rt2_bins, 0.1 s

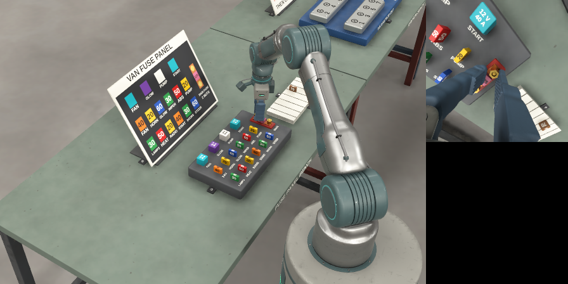R 357 -589 72, 0 0 -100, 23 -97 0, 20. Base. Camera 123 967 1346, 18 -72 -67, -97 -25 0

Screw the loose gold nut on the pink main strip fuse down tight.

0 130 128 128 128 128 175 197 128 128 128
